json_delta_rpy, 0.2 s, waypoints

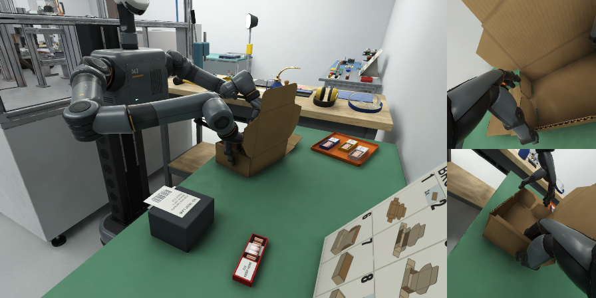R 604 -109 862, 1 0 -100, 25 97 0, 4, tips 17 39 121, 25 59 124, 6 60 123, -14 62 120. L 619 126 896, 6 0 -100, -100 0 -6, 96, tips 16 16 119, 30 -115 119, 6 -112 121, -19 -112 118. Base. Camera 911 -782 1275, -42 79 -44, 88 48 3

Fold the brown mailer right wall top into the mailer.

{"right": {"position": {"x": 0.8, "y": 0.5, "z": -0.8}, "rotation": {"roll": -0.1, "pitch": 0.1, "yaw": 0.1}, "grip": 0.00, "thumb": {"thumb_x": 3.0, "thumb_y": 18.5, "thumb_z": -7.5}, "index": {"index_x": -1.0, "index_y": -13.0, "index_z": -4.5}, "middle": {"middle_x": 0.0, "middle_y": -5.4, "middle_z": -2.0}, "ring": {"ring_x": 0.0, "ring_y": -2.0, "ring_z": -1.0}}, "left": {"position": {"x": 1.1, "y": -0.4, "z": -4.4}, "rotation": {"roll": 0.2, "pitch": 1.0, "yaw": 0.0}, "grip": 0.80, "thumb": {"thumb_x": 1.4, "thumb_y": -24.8, "thumb_z": 5.6}, "index": {"index_x": -1.0, "index_y": 17.3, "index_z": 5.6}, "middle": {"middle_x": 0.0, "middle_y": 6.2, "middle_z": 1.5}, "ring": {"ring_x": 0.0, "ring_y": 3.9, "ring_z": 2.0}}}
